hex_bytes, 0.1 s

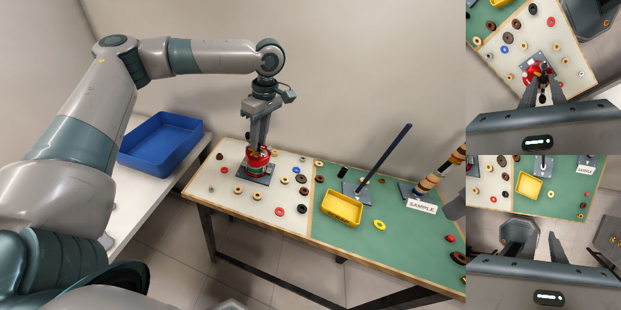R 388 271 149, 0 100 0, 93 0 -37, 29. L 83 372 465, 0 100 0, -74 0 -67, 29. Base. Camera 1319, 0 68 74, 100 0 0

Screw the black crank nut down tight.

800800800800800800C687FE7FA8018017FA546C53800800800
